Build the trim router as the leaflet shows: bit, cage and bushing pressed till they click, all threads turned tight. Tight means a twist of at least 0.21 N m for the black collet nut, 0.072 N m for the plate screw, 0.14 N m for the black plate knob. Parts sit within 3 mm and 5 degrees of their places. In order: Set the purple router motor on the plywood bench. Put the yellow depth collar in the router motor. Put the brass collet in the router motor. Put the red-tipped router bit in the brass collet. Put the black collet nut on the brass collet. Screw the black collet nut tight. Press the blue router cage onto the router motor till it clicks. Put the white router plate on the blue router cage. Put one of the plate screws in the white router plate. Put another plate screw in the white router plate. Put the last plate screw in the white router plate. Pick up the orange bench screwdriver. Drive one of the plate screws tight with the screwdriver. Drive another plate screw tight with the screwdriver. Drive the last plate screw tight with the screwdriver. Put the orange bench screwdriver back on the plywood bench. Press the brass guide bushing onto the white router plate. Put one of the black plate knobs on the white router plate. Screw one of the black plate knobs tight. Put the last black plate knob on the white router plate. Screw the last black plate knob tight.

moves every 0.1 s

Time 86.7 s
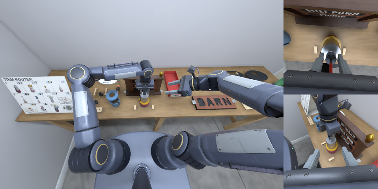C556 R538612336427562529537500593059e575532254 L505644349499600499599501511037e430580328 E497556

L500499499500446499500e501490496
L499499499500446499500
L499500499500446500500
L499499499500446500500e503488495
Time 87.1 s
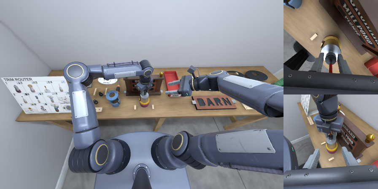C556 R538612336427562529537500593059e575532254 L505644349500600499563501577037e431575326 E497556

L500499499500446500500
L500499499500446500500
L500499499500447500500e504488494
L499499499500446500500
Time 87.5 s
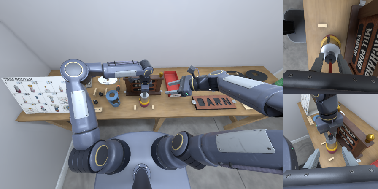C556 R538612336427562529536500593059e575532254 L505644349500600499491501600037e433570324 E497556

L499500499500447500500
L500499499500447500500e505488493
L500499499500447499500
L499499499500446499500
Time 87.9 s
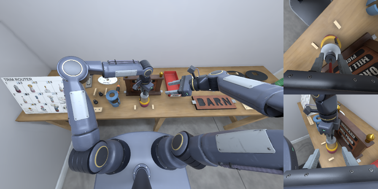C556 R538612336427562529537500593059e575532254 L505644349501600500423501564037e435564320 E497556

L499499499500447500500e507488492
L500499499500447500500
L499500499500447500500
L499499499500446500500e508488492
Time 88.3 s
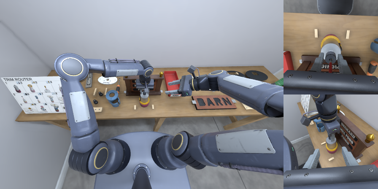C556 R538611336427562529536500593059e575532254 L505644349501600500400501493037e438558317 E497556

L499499498500447500500
L500499499500446500500
L499499499501447500500e510490492
L499500499501447499500
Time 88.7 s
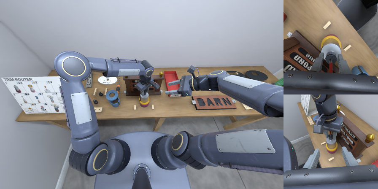C556 R538612336427562529536500593059e575532254 L505644349500600501434501425037e442554313 E497556

L499500499500447499500
L500499499500447499500
L500499499500447500500e511492492
L499499499500450500463
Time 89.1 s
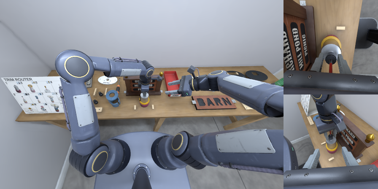C556 R538612336427562529536500593059e575532254 L505644349499600501505501400037e447550310 E497556

L498499499500468500500
L499499499500488500500
hold
hold
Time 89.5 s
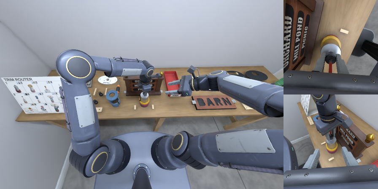C556 R538612336427562529536500593059e575532254 L505644349499600500524501403027e449549308 E497556

hold
L499499499500504500500
L499500500500522500500
L499500500500541500500
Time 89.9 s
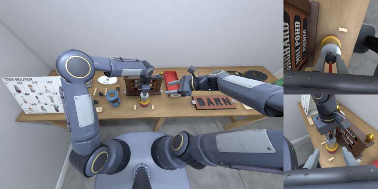C556 R538612337427562529537500593059e575532254 L505644349499600501504501400027e448549309 E497556

L499500500500552500500e487510510
L499500499500554500500
L499500499500555500500
L500500499500555500500e488512511
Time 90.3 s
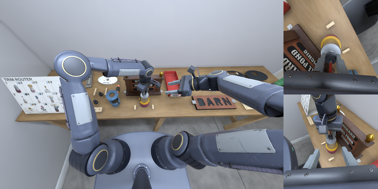C556 R538612336427562529537500593059e575532254 L505644349500600501433501426027e444553312 E497556

L499500500500553500500
L499500499500553500500
L499500499501554500500e490513510
L499500499501554500500
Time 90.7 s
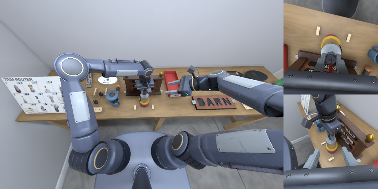C556 R538612336427562529537500593059e575532254 L505644349501600501400501494026e439558316 E497556

L499500499500553500500
L499500499500553500500e493514510
L499500499500553500500
L499500499500554500500
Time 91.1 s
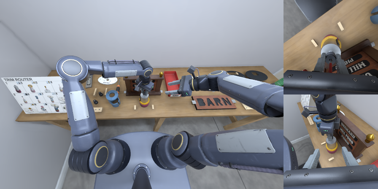C556 R538612336427562529537500593059e575532254 L505644349501600500425501566026e435563320 E497556

L499500499501553500500e494515509
L499500499501553501500
L499500499500554501500
L499501499500554500500e496515508
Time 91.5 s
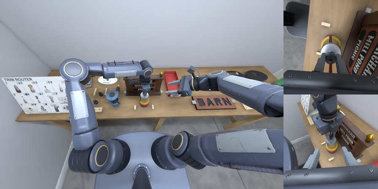C556 R538612336427562529537500593059e575532254 L505644349501600499491501600026e433568323 E497556

L499500499500553500500
L499500499500554500500e496516508
L499500499500554500500
L499501499500554500500
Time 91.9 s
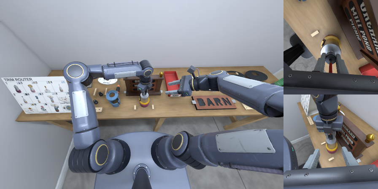C556 R538612336427562529537500593059e575532254 L505644349500600499564501577026e431574326 E497556

L499500499501553500500e498514506
L499500500501553500500
L499500500500555500500
L499501500500553500500e499512505
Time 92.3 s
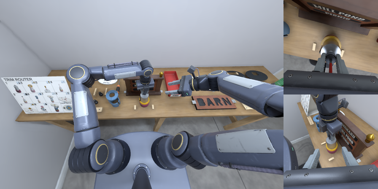C556 R538612336427562529537500593059e575532254 L505644349499600499599501510026e430579328 E497556

L499501500501552500500
L499501500501550500500e499512504
L499501500501532500500
hold
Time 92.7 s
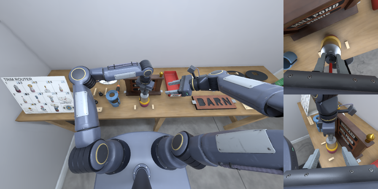C556 R538611336427562529537500593059e575532254 L505644349499600499589500454026e430583330 E497556

hold
hold
L499500500501500500511
hold
hold
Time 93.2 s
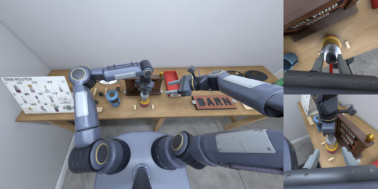C556 R538611336427562529536500593059e575532254 L505644349499600500589501454037e430583330 E497556

L499500499500499500500
L500499498500488500500
L500499498500467500500e501494498
L500498498500452500500
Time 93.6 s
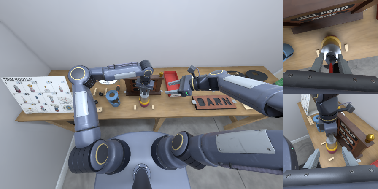C556 R538611336427562529536500593059e575532254 L505644349499600499599501483037e430582329 E497556

L499499499500447500500e502490497
L500499499500447500500
L500500499500447500500
L500499499501447500500e502489495
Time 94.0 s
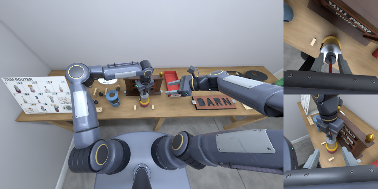C556 R538612336427562529536500593059e575532254 L505644349499600499583501556037e431577327 E497556

L499499499501446500500
L499499499500445499500
L499499499500447499500e502489495
L500499499500447500500
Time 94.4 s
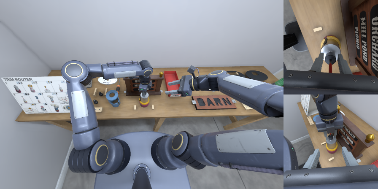C556 R538612336427562529536500593059e575532254 L505644349500600499520500598037e431572325 E497556

L500499499500447500500
L500499499500446500500e505487493
L499499498500446499500
L499499499500446499500
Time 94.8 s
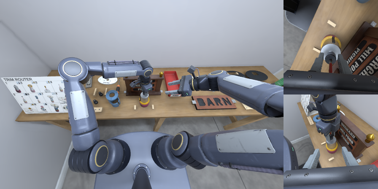C556 R538612336427562529537500593059e575532254 L505644349501600500445501583037e434566322 E497556

L499499499500447500500e506488493
L500500499500447500500
L500500499500447500500
L500499499500447499500e507488492
